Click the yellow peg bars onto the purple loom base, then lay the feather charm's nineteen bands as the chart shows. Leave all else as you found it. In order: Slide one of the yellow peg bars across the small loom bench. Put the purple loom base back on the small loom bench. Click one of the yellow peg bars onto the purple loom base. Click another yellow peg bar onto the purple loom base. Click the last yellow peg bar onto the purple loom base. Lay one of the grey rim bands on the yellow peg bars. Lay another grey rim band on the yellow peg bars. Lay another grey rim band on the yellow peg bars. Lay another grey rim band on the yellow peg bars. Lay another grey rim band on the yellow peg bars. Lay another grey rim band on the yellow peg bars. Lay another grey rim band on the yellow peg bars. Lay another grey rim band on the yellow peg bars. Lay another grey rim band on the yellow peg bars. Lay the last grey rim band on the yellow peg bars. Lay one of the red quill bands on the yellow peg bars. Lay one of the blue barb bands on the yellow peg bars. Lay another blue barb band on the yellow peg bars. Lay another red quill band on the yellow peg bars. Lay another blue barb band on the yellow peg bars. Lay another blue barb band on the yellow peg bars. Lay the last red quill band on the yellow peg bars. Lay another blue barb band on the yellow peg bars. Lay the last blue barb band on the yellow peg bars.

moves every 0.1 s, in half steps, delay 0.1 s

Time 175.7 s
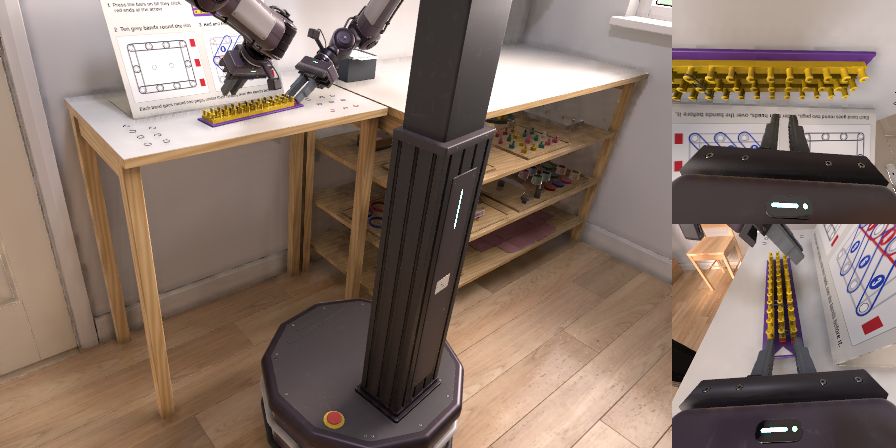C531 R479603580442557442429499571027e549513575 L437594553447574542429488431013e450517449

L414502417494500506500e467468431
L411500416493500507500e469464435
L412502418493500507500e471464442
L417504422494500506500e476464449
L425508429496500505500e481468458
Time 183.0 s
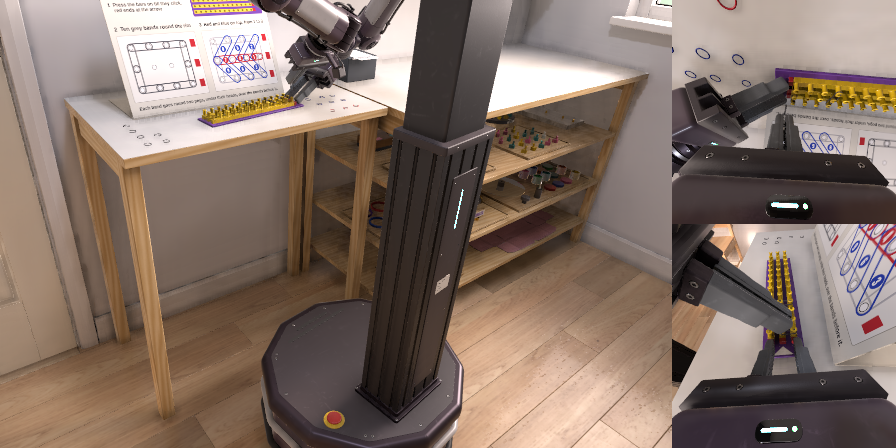C531 R480603580442557442429499571027e549512576 L478591581453574548429500430002e474521479

hold
hold
L496500498
L495500496
hold
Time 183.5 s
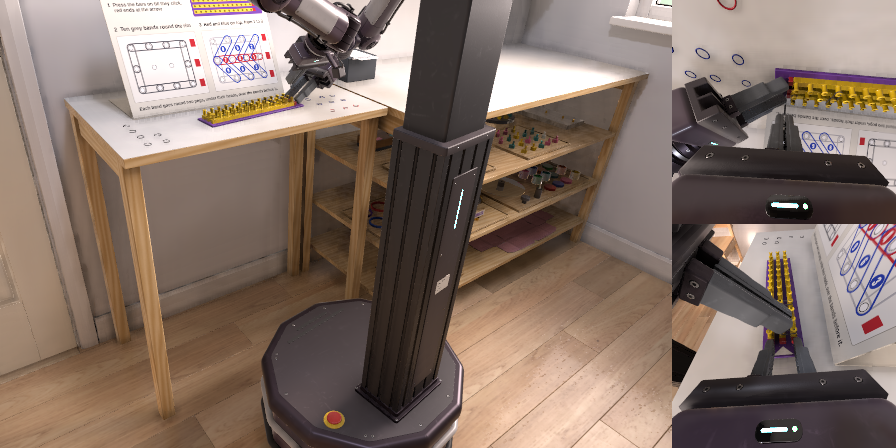C531 R480603580442557442429499571027e549512576 L478591580453574548429500430002e473521479

hold
hold
hold
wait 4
L500510500
L498520501
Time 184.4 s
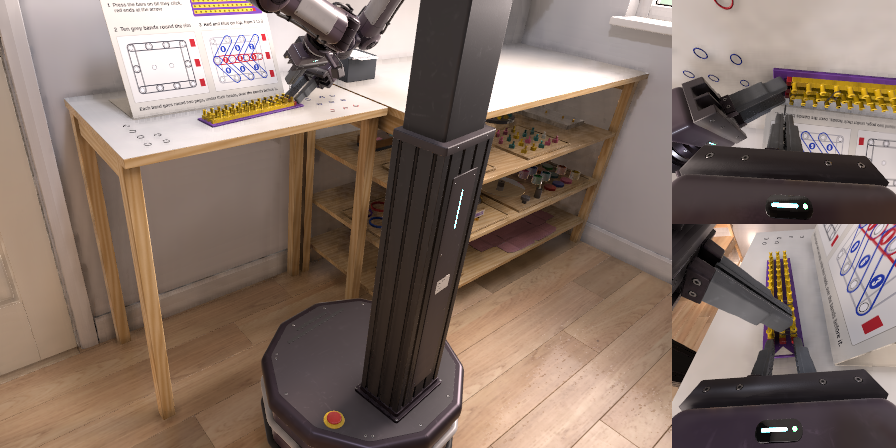C531 R480603580442557442429499571027e549512576 L478591580453574548429500430002e474521479

L497516499
L500506500
hold
L499502498
L499504498
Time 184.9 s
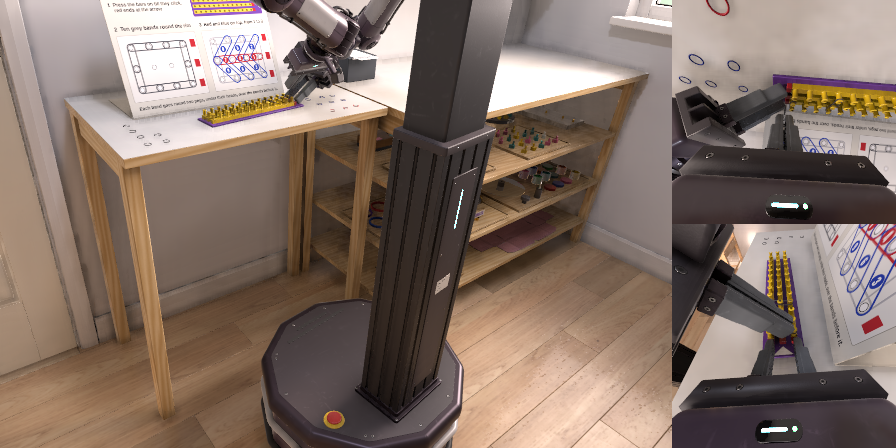C531 R480603580442557442429499571027e549512576 L478594580453574548429500430002e475521480

L499504498
L499502498
L497504495
L492504491
L488502488
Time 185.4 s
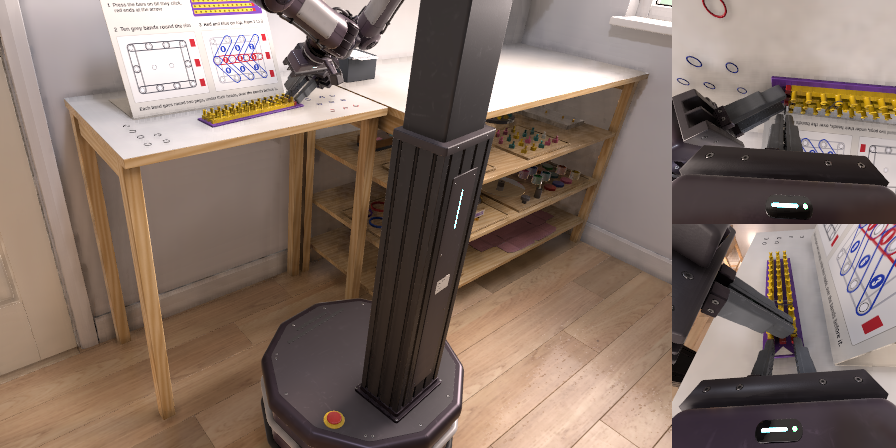C531 R480603580442557442429499571027e549512576 L477595580453574548429500430002e475522479

L488502488
L488504488e487500494
L490506492e492500498
L494508494e497500499
L500508493e502502499
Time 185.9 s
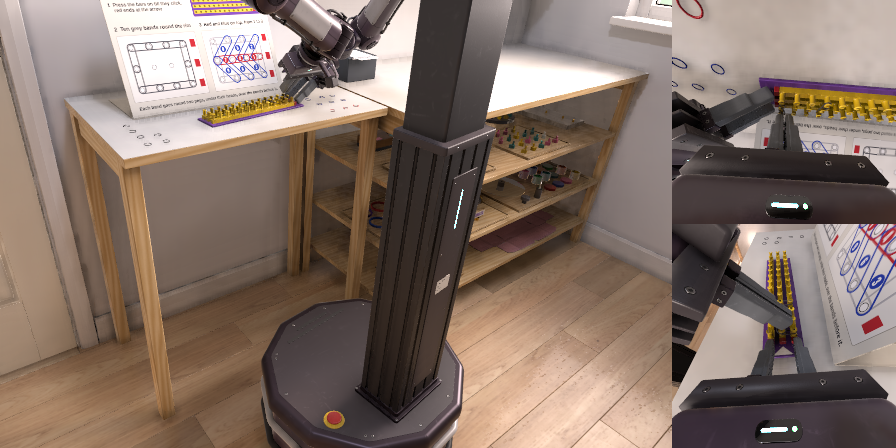C531 R480603580442557442429499571027e548512576 L474596577453574548429500430002e472522477

L502504492e502502499
L498502497e500502500
L492500503e500500504
L491500505e499500506
L495500503
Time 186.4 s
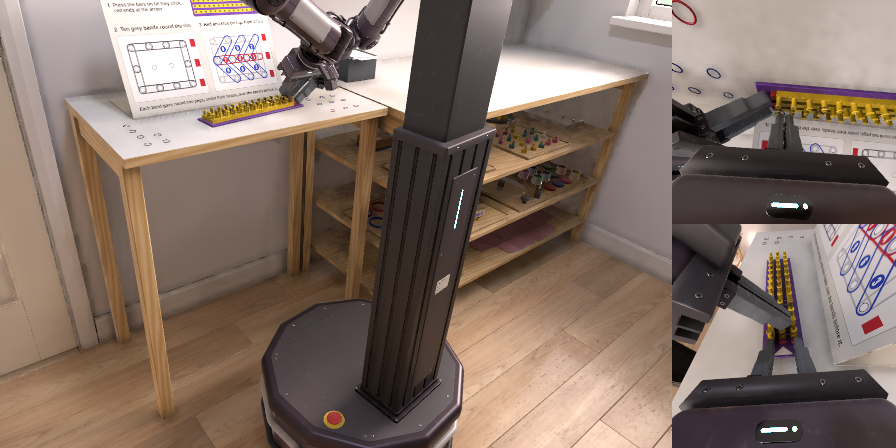C531 R480603580442557442429499571027e548512576 L474597577453574548429500430002e472522477

L500500493
L505500485
L508504486
L512504493
L516500499
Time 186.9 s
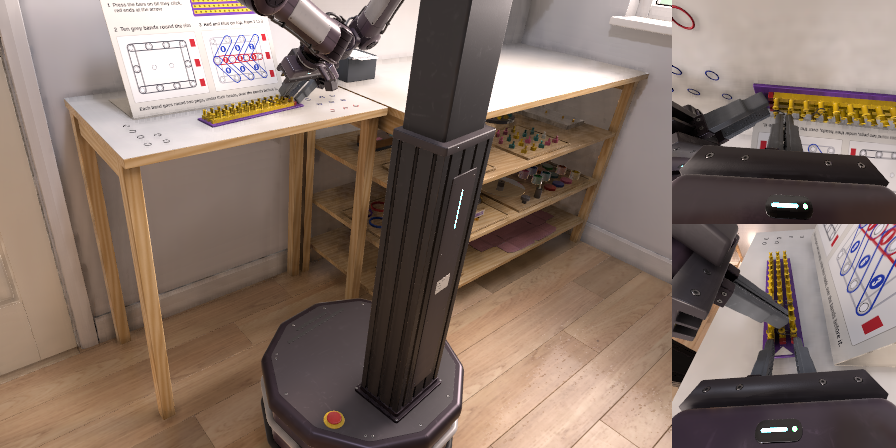C531 R479603580442557442429499571027e549513576 L475598575453574548429500430002e472522475

L518494503
L519492505
L517494504
L516498499
L516500495
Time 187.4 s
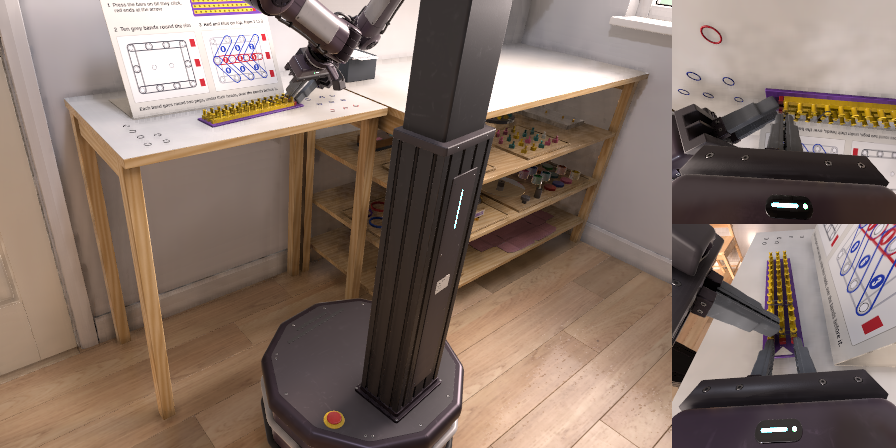C531 R479603580442557442429499571027e549513576 L479596576453574548429500430002e475522477

L517500489
L515502486
L509504492
L501506497
L496508498
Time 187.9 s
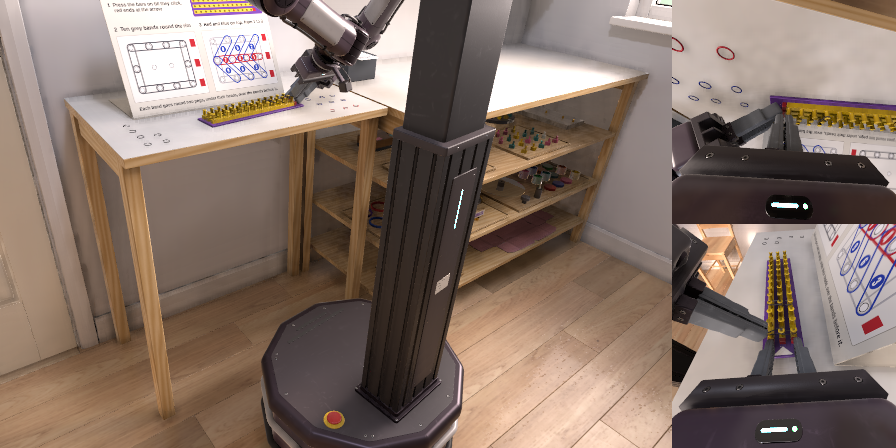C531 R479603580442557442429499571027e549513576 L483597574453574548429500430002e476522477

L496510493
L495508491
L494502490
L494496490
L494492490
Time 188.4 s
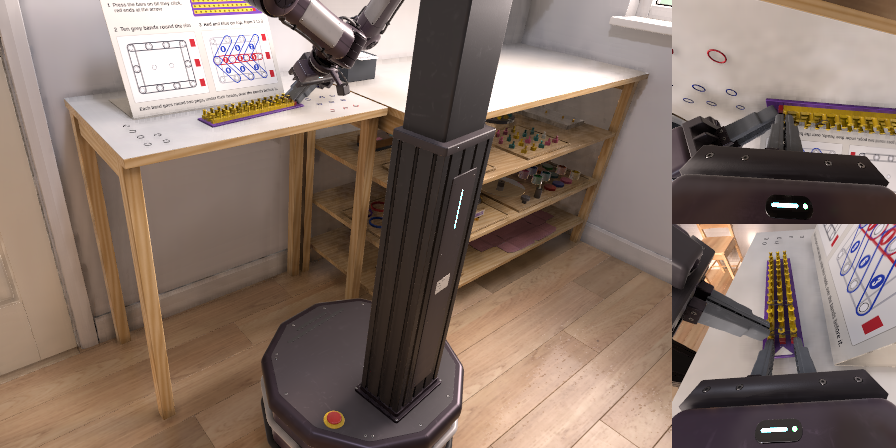C531 R480603580442557442429499571027e549513576 L481598573453574548429500430002e475523475

L491494489
L488496488
L487500487
L488500488500498500500
L492506491
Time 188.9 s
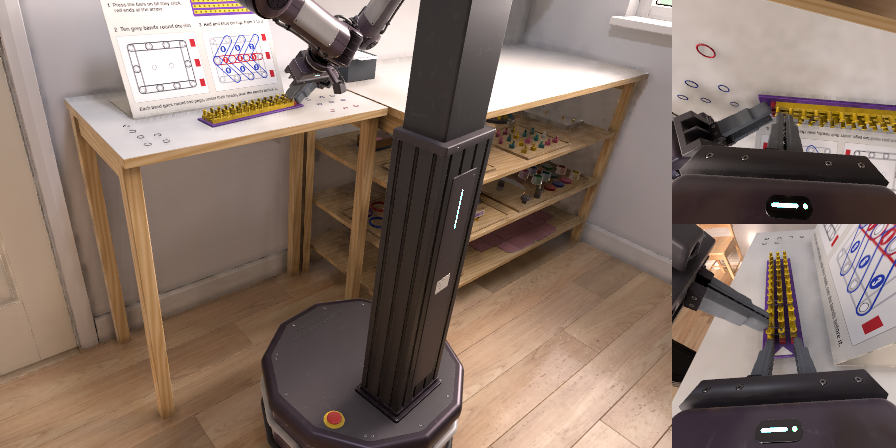C531 R480603580442557442429499571027e549513576 L479597571453574548428500430002e473523472

L499510494
L507508503
L511504510e507496519
L515500512
L515500512
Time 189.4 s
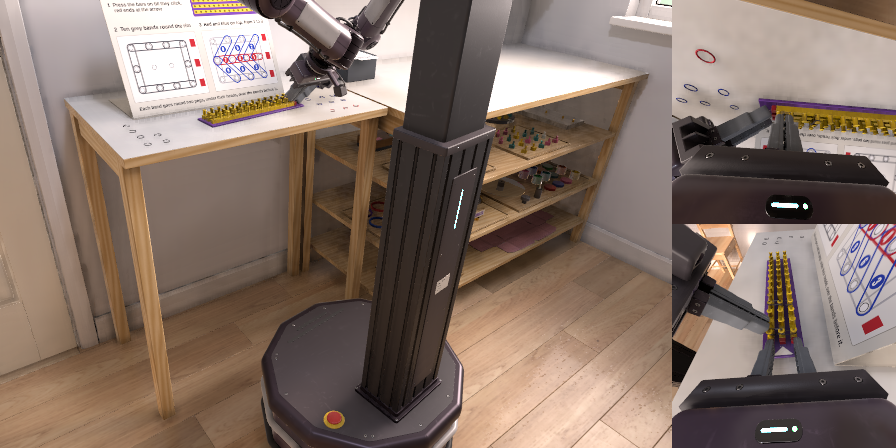C531 R480603580442557442429499571027e548512576 L480599572453574548429500430001e475522475

L510500508
hold
hold
L502500499500500500507
hold
L503498501
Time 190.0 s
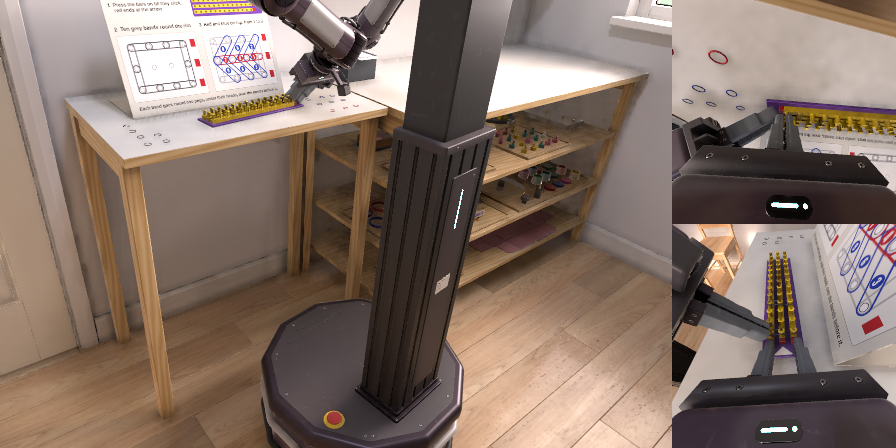C531 R479603580442557442429499571027e548512576 L482599573452574547429500429002e476522477

hold
hold
L497496499
L497490499500500500507
L499482498
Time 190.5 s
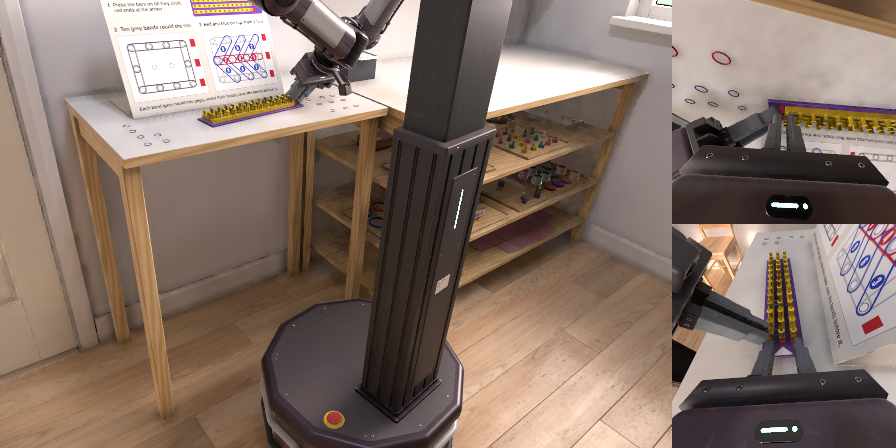C531 R480603580442557442429499571027e548512576 L482598574452574547429500429013e476522477

L494476494499502498500
L470480474501510497500
L443488453504518495500
L425498436503522493500e415492393
L421500429503524493500e417478389
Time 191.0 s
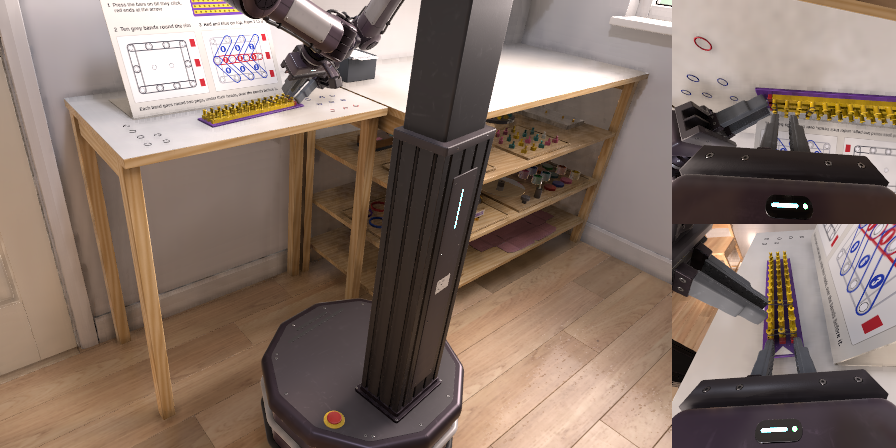C531 R480603580442557442429499571027e548512576 L474594567459575552423503436014e461522460

L419500430505524492500e424466389
L422500431504526491500e431454397
L422502431504526491500e434444409
L421502429505524492500e438438423
L421502429503524493500
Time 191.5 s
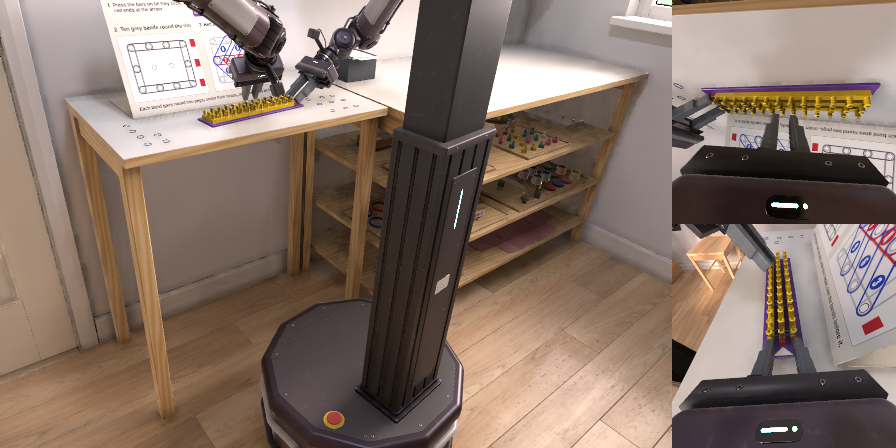C531 R479603580442558442429499571027e549512576 L452594547478575562411510456014e442509434

L421502429502526492500
L423502428504526491500
L421500429504526491500
L421500429503524493500
L422502431503524493500
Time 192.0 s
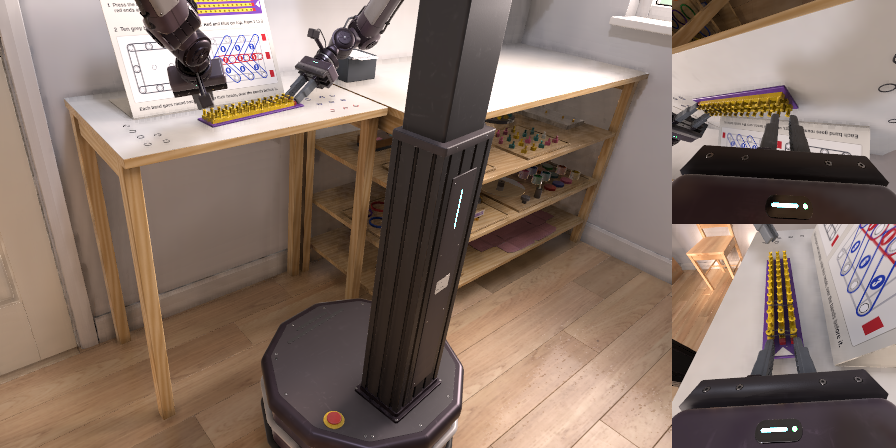C531 R479603580442558442429499571027e549513576 L429594527500574567404518479014e432492422

L430506435503524493500
L439508446503520493500
L462520465502512496500
L483530484501506497500
L497528495
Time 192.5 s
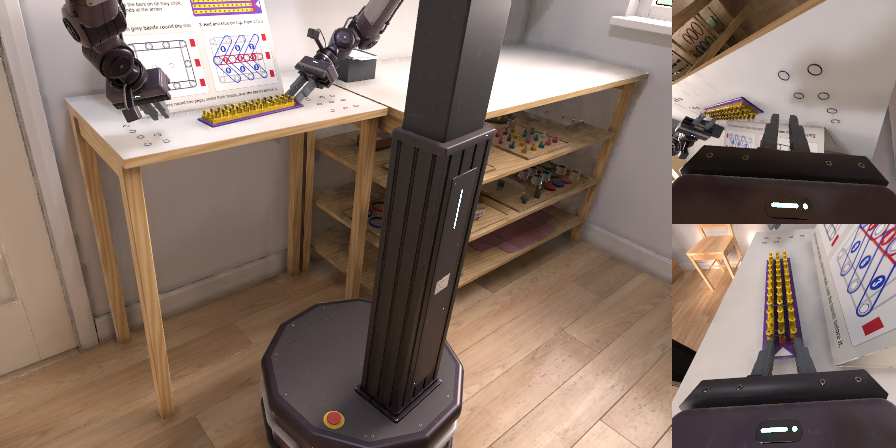C531 R479603580442558442429499571027e549513576 L414598513515572568403524497014e429490423

L500518500
L503510501498500501500
hold
hold
hold
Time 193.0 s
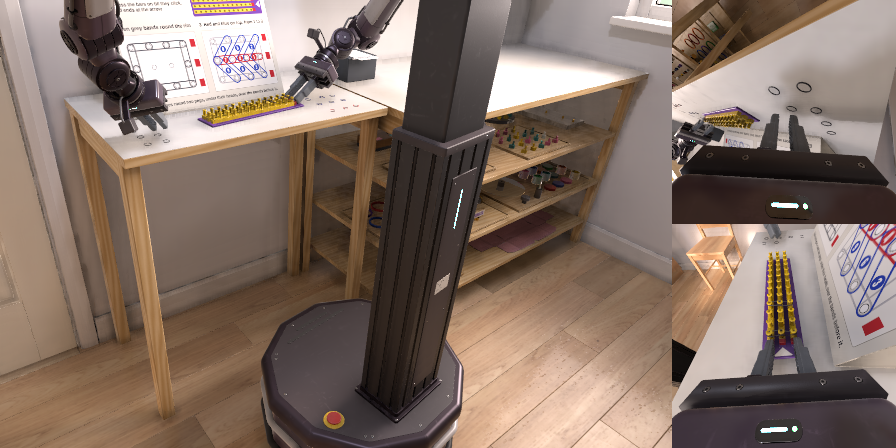C531 R479603580442558442429499571027e549513576 L413601512516572567403524497014e429491425

hold
hold
L504498502
L505498504
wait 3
L501500502500500500495
hold
hold
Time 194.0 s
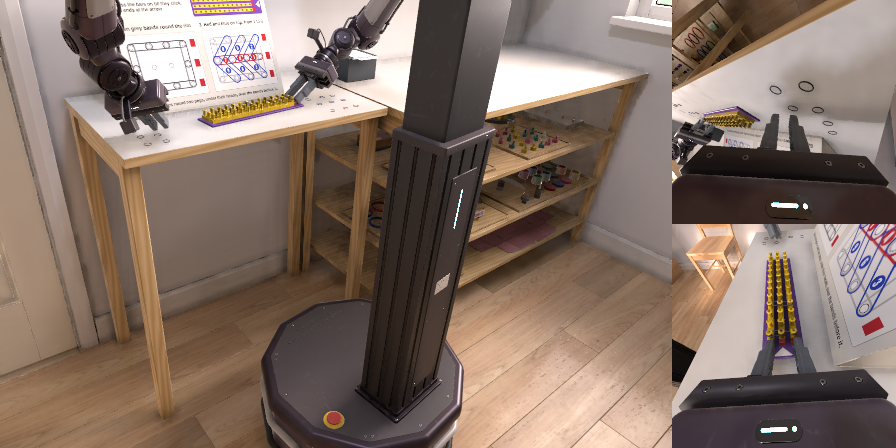C531 R479603580442558442429499571027e549513576 L414601513516572567403524497014e429492425

hold
hold
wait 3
L503504501
L504510500
L504510500
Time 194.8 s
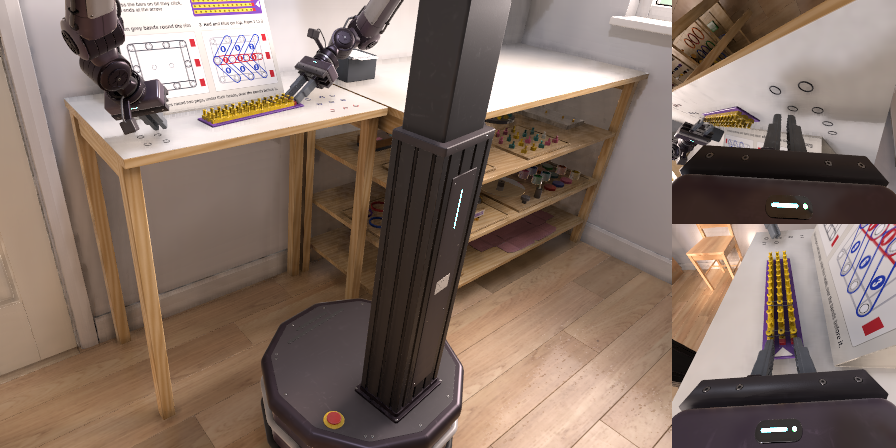C531 R479603580442558442429499571027e549513576 L414602513516572567403524497008e430492425

L503508501499500503500
L498506501499500510500
L496504500499500517500e498494497
L498500501499500522500
L500502500499500524500
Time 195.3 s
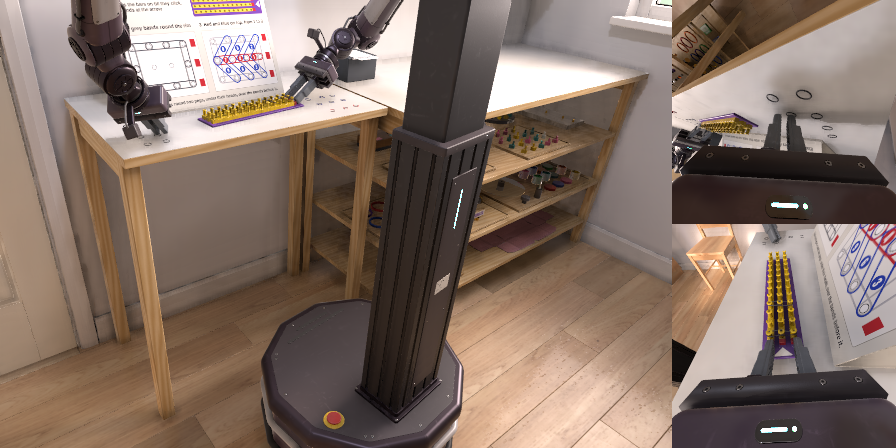C531 R479603579442558442429499571027e549512576 L413604512509574567401515497008e430492425

L504504500499500522500
L503502501499500517500
L503500501499500510500
L501500502
hold
